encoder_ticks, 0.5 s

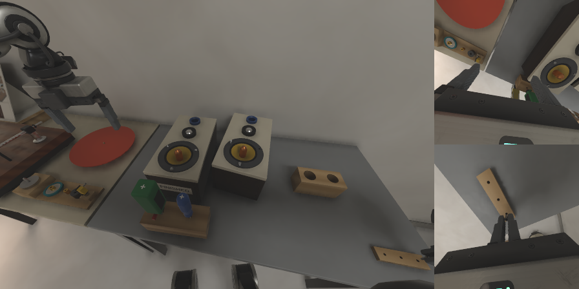R joints 70 123 -109 111 -92 53 -74, 129 -554 794, 0 0 -100, 87 -49 0, 8. L joints 108 57 -98 94 -79 96 -142, 460 300 1014, 0 0 -100, 0 -100 0, 110. Torso joints 380. Base. Head -5 45. Camera 121 -7 1255, 70 -6 -71, -9 -100 0
2841,3446,810,3309,999,2647,1208,8,3282,2691,929,3123,1145,3143,430,110,380,0,0,2048,1991,2561

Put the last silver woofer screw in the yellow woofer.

2827,3394,969,3473,960,2783,1440,0,3286,2690,931,3121,1148,3148,430,110,376,0,0,2048,1990,2560
